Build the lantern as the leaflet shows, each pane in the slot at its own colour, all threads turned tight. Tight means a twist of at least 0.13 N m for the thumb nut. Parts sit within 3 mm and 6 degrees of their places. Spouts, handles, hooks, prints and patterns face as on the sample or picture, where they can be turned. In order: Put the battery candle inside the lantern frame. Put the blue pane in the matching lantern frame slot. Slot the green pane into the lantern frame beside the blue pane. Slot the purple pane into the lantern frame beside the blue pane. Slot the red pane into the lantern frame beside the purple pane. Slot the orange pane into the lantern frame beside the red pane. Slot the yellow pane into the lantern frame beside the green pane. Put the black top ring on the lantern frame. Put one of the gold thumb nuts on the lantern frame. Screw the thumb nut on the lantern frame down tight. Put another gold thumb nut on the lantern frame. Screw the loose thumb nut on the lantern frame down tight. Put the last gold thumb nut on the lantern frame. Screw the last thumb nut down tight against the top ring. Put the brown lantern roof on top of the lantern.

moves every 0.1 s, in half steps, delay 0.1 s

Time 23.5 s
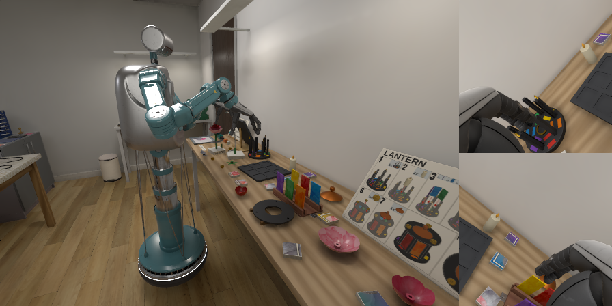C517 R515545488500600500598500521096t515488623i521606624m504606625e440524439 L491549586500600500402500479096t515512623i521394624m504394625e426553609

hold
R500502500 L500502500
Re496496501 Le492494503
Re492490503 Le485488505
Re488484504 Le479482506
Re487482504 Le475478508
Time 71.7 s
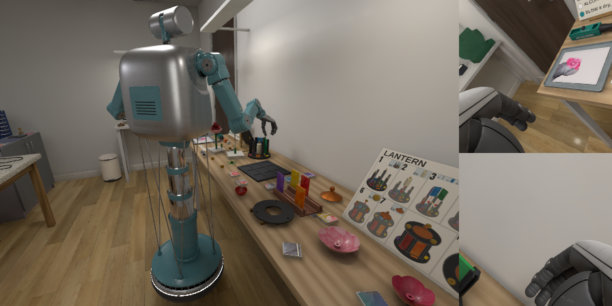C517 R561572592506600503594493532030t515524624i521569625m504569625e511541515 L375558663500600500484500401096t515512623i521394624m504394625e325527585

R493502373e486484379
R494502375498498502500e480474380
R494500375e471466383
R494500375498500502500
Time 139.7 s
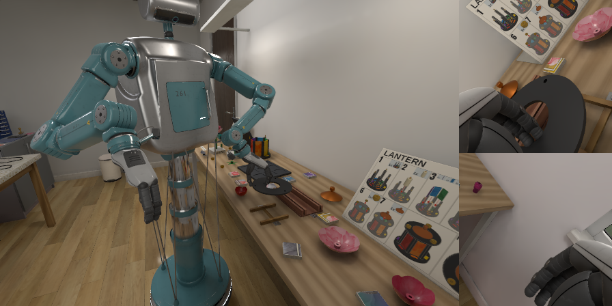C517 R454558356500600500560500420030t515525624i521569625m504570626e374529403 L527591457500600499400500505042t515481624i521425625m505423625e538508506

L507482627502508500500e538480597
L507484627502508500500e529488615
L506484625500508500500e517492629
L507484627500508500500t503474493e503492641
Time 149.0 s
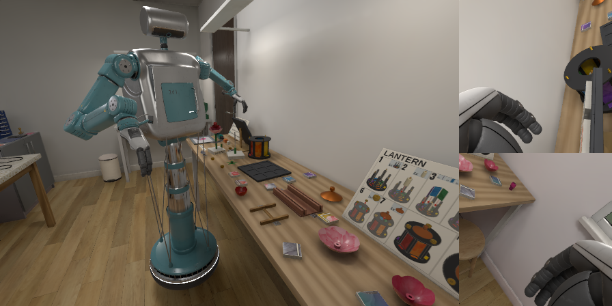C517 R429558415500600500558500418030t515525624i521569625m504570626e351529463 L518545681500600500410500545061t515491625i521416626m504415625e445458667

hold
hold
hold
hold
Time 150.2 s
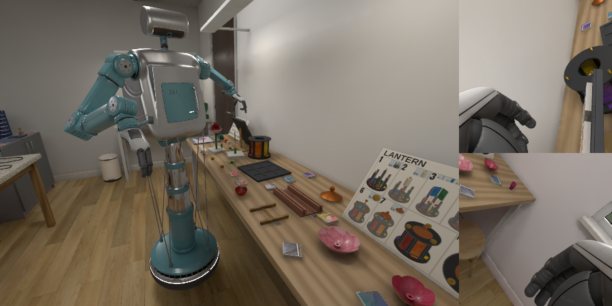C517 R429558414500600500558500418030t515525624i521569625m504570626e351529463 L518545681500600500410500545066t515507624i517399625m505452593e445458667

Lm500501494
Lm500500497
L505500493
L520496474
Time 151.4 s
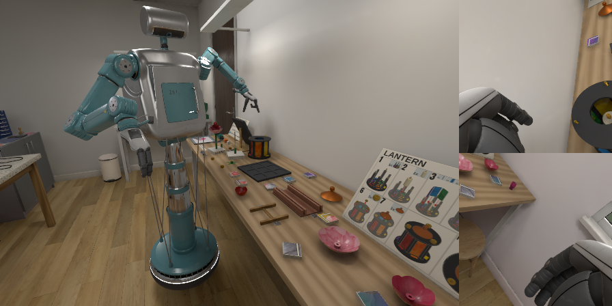C517 R429558414500600500558500418030t515525624i521569625m504570626e351529463 L538541652500600500410500544072t515513623i516395624m506457574e468444664

L525486382
L493490384
L465496386e549456451
L449504397e544468456
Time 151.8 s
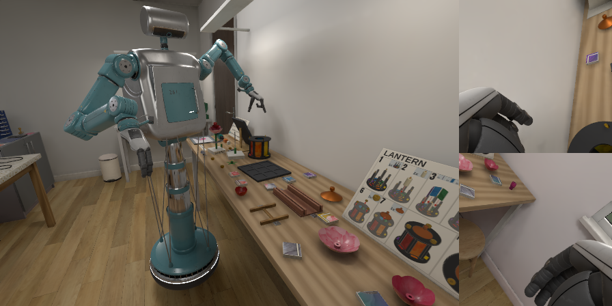C517 R429558414500600500558500418030t515525624i521569625m504570626e351529463 L545538625500600500410500544072t515513623i516395624m506457574e484434654

L450518417e544492471
L468534453
L487538482
L497524496
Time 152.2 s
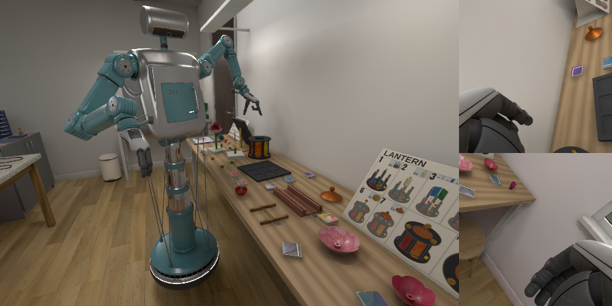C517 R429558414500600500558500418030t515525624i521569625m504570626e351529463 L536542608500600500410500544072t515513623i516395624m506457574e493431648

hold
hold
hold
hold
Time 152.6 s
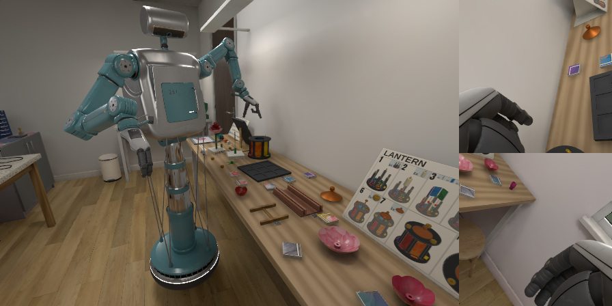C517 R429558414500600500558500418030t515525624i521569625m504570626e351529463 L535545607500600500410500544072t515513623i516395624m506457574e495434649

hold
L502500502
hold
hold
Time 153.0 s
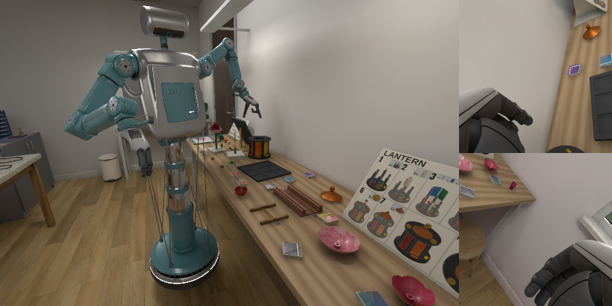C517 R429558414500600500558500418030t515525624i521569625m504570626e351529463 L535545607500600500410500544072t515513623i516395624m506457574e495434649

hold
L502500498
L503502491500504498500
L505506481502508498500
L509512468501512496500
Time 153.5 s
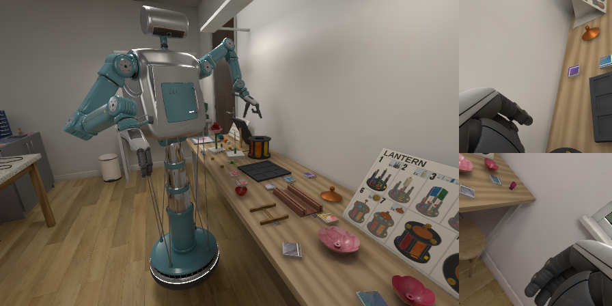C517 R429558414500600500558500418030t515525624i521569625m504570626e351529463 L536545606501600500411501546072t515513623i516395624m506457574e495435649

L511516456501516494500e525534504
L513518445502520489500e526546508
L514520435502524489500e531554505
L512522427502524488500e536562500
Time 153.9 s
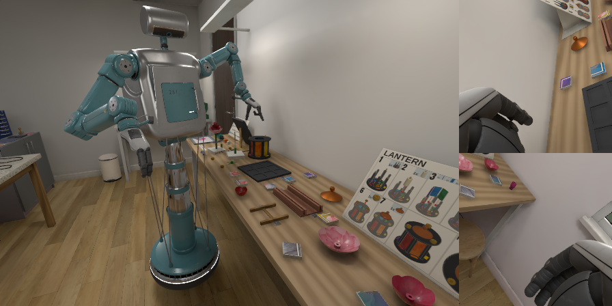C517 R429558414500600500558500418030t515525624i521569625m504570626e351529463 L539548596506600501418505557072t515513623i516395624m506457574e500441649

L513522421502524488500e536570500
L511522417504524487500e533582501
L506520416504524485500
L503518418504522487500
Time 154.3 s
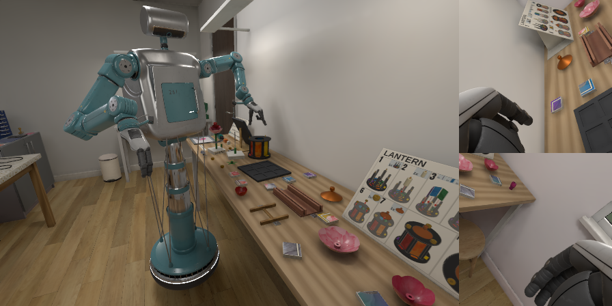C517 R429558414500600500558500418030t515525624i521569625m504570626e351529463 L542553580515599502430510570072t515513623i516395624m506457574e508455649

L502514423506520489500
L499514429509520490500
L496512440509518492500e493612493
L495512454510516496500e481610493
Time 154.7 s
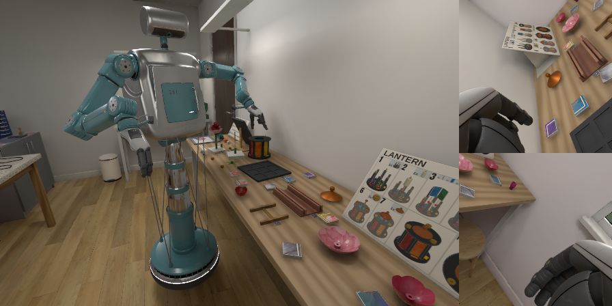C517 R429558414500600500558500418030t515525624i521569625m504570626e351529463 L542556564523597504442511580072t515513623i516395624m506457574e511477648

L491514471511514502500e466610493
L489512482511514506500e458606491
L485514494511516508500e448602490
L483516507510518511500e437594488
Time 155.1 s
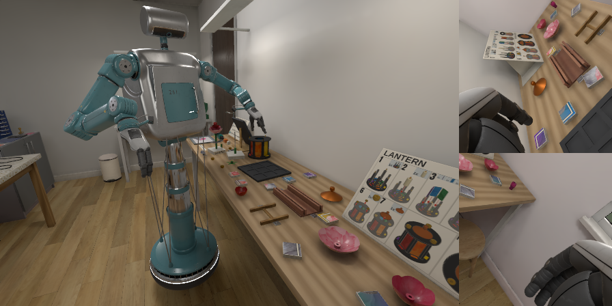C517 R429558414500600500558500418030t515525624i521569625m504570626e351529463 L540558558521597508449504586072t515513623i516395624m506457574e505500646

L479520518508518513500e429588487
L476520528507520515500e423578486
L471522535503520516500e420568485
L470522539500520514500e420558485
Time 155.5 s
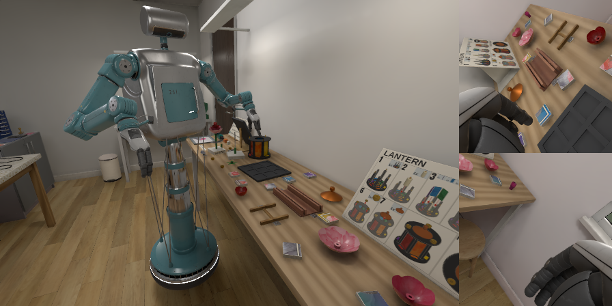C517 R429558414500600500558500418030t515525624i521569625m504570626e351529463 L535563563512599511462494592072t515513623i516395624m506457574e490518644

L466522542498520512500e422550484
L466520542496518511500e424540484
L466518540493516509500e430530483
L468516538493516507500e437524484
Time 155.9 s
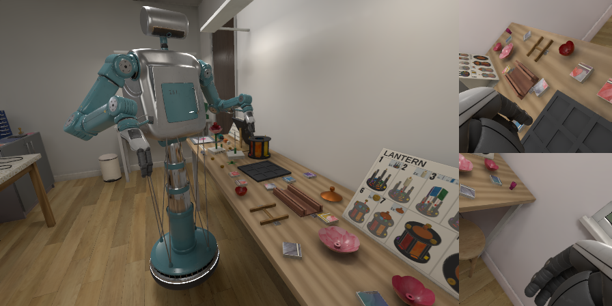C517 R429558414500600500558500418030t515525624i521569625m504570626e351530463 L527567571504600507475494597072t515513623i516395624m506457574e474529641

L469514533493514505500e445518487
L472512529495510505500e455514487
L480510524494506503500e464508490
L485508519496506503500e474506492
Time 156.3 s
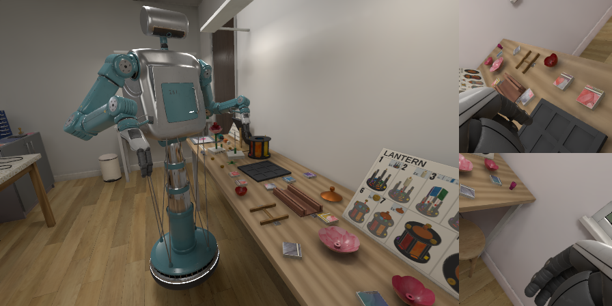C517 R429558414500600500558500418030t515525624i521569625m504570626e351529463 L521570578501600502484499599072t515513623i516395624m506457574e461533638

L489504510
hold
L500500500500500500500
hold
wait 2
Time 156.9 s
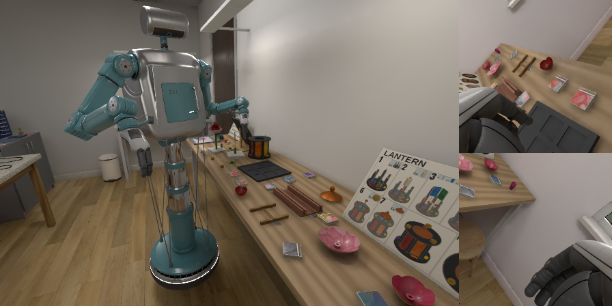C517 R429558414500600500558500418030t515525624i521569625m504570626e351529463 L519571580500600500486500599072t515513623i516395624m506457574e458534637

hold
hold
L500500498
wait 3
L489504506500508500500t500496501i500504501
L475510510500520500500t500490502i500509502
L459518519500534500500t500489501i500512501
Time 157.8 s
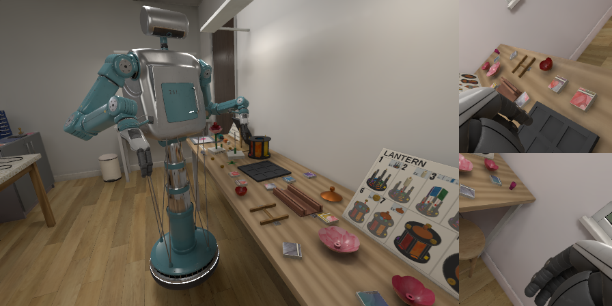C517 R429558414500600500558500418030t515525624i521569625m504570626e351529463 L518571580500600500488500599071t515512623i516396624m506457574e457534637

L445524525500544500500t500487500i500513500
L434528531500552500500t500489500i500511500
L430530532500556500500t499489500i499512500e486474529
L428530532500558502500t500487500i500512500e488476524
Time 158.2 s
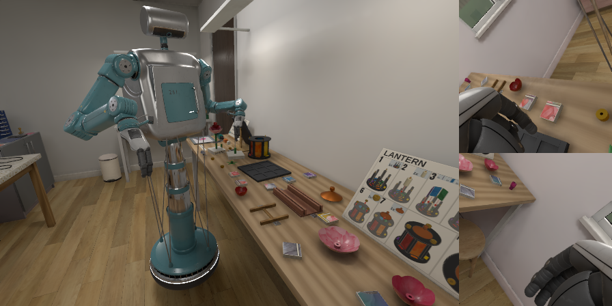C517 R429558414500600500558500418030t515525624i521569625m504570626e351529463 L509575584500600500513500599050t516498624i516410625m506457574e455529643

L428530532500560502500t500488500i500511500
L429530534500560500500t500490500i500505500
L426532532500558500500t500498500i500504500
L426530532500558500500t500498500
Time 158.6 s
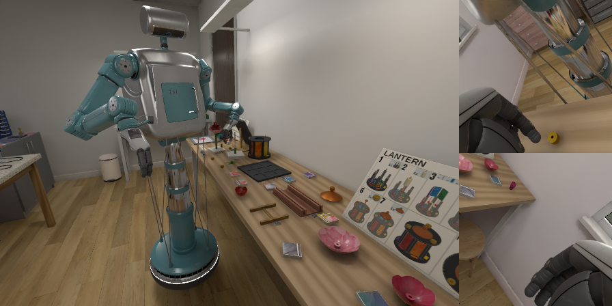C517 R429558414500600500558500418030t515525624i521569625m504570626e351529463 L493582592500600500557500582027t515483625i515425626m506457574e453523649

L428530532500558500500i500503500
L429530534500558502500t501491498i501510498m500500498
L430534532500558502500t500498500i500502500m500499500e502486514
L436546529500554500500i500498500m500500501e501496504
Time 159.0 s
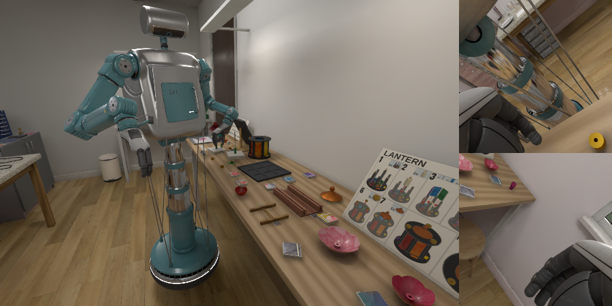C517 R429558414500600500558500418030t515525624i521569625m504570626e351529463 L477589598500600500586500551021t515479624i516429625m506457574e453518654

L445556525500544500500i499495501
L466558516500528500500
L487552506
L498530500502502500500
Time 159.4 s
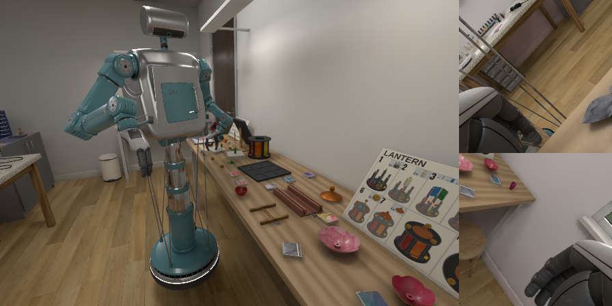C517 R429558414500600500558500418030t515525624i521569625m504570626e351529463 L466600604500600499598500522022t515479625i515427626m506457574e453518653

L500510500
hold
L500500500
hold
L502504500500498500500
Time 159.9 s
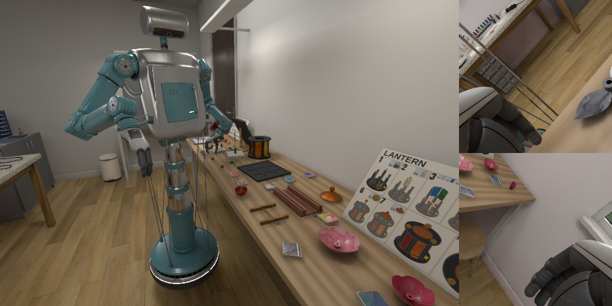C517 R429558414500600500558500418030t515525624i521569625m504570626e351529463 L465603604500600500598500521023t515479625i515427626m506457575e453520652

L502514500500492500500
L504526497500486500500
L504538497498484500500
L502542498498488500500
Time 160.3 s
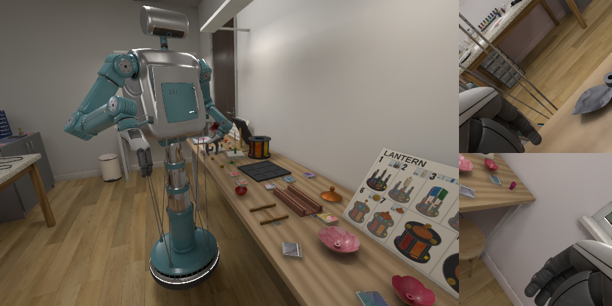C517 R429558414500600500558500418030t515525624i521569625m504570626e351529463 L466607603500600500596500527023t515479625i515427626m506457575e453521651

L502538500500494500500
L502528500
hold
hold
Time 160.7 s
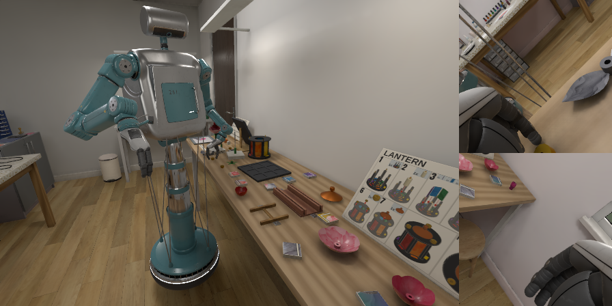C517 R429558414500600500558500418030t515525624i521569625m504570626e351529463 L466615603500600500595500531023t515479625i515427626m506457575e453524648

hold
Lt500493500i500506500
hold
Lt500494500i500506500
Lt500495500i500506500
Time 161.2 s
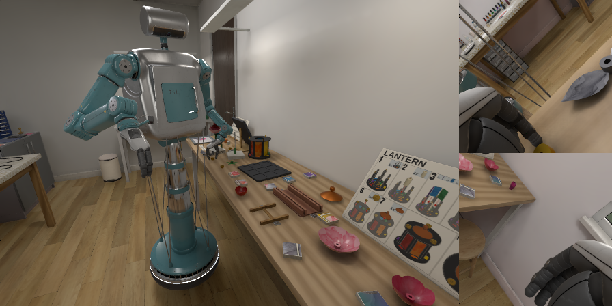C517 R429558414500600500558500418030t515525624i521569625m504570626e351529463 L466614603500600500595500531016t515475625i515431626m506457575e453524648

Lt500495500i500506500
Lt500498500i500504500
Lt500495498i501506498m500500499
Lt501490497i502510497m500500497
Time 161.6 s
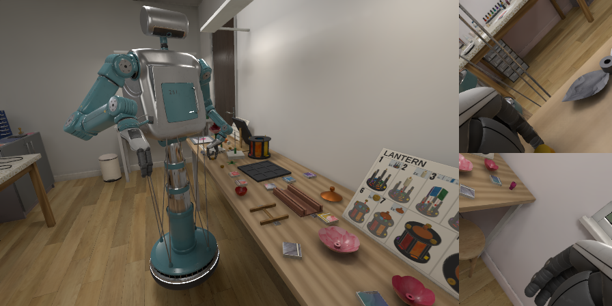C517 R429558414500600500558500418030t515525624i521569625m504570626e351529463 L466614603500600500595500531011t515472625i515435626m506457575e453524648

Lt501486496i502513496
Lm500500497
Lt501486496i502513496m500500497
Lm500500497
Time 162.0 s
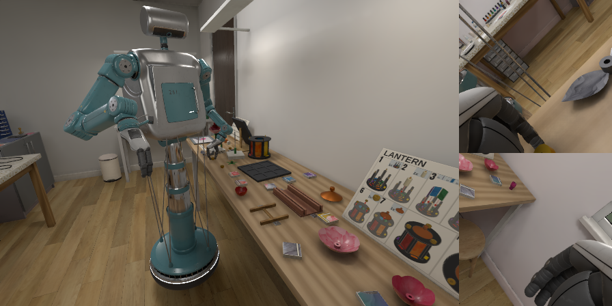C517 R429558414500600500558500418030t515525624i521569625m504570626e351529463 L466614603500600500595500531010t515471624i516436626m506457572e453524648

Lm500500497
hold
Li501514496m500500497
L500496500e492500499
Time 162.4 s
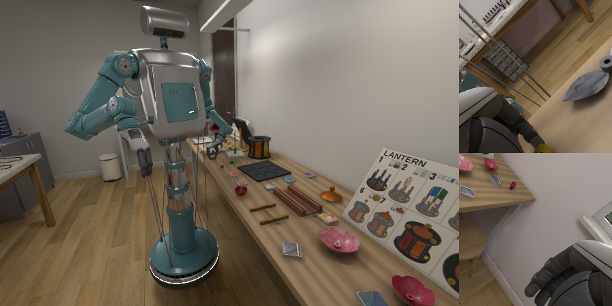C517 R429558414500600500558500418030t515525624i521569625m504570626e351529463 L466614603500600500595500531009t515470624i516436626m507456568e453524648

L500474500m500500497
L500446500
L500412500m500499498
L500388500500498500500e490448540
